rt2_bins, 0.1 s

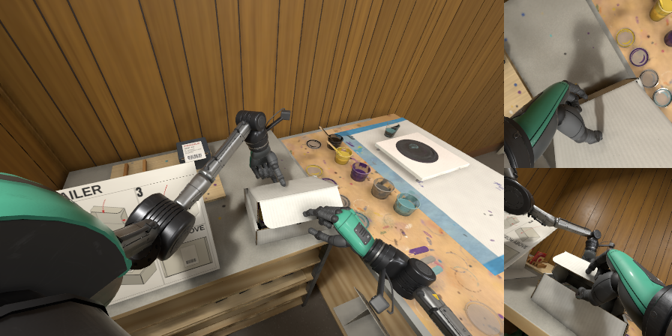R 435 72 127, 14 84 -53, 26 48 84, 19, tips 15 23 124, 15 71 126, 6 43 74, -10 40 66, -22 39 60. L 552 211 104, -27 -65 -71, -55 -50 67, 51, tips 15 -1 124, 15 -92 125, 6 -43 74, -10 -40 66, -21 -39 60. Base. Head 29 40. Camera 92 41 603, 64 37 -67, 48 -88 -2

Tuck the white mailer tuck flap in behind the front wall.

0 129 129 125 129 128 128 206 128 128 128 128 128 128 128 128 128 128 128 128 128 128 128 128 128 128 129 128 128 119 128 128 128 128 128 128 128 128 128 128 128 128 128 128 128 128 128 128 128 128
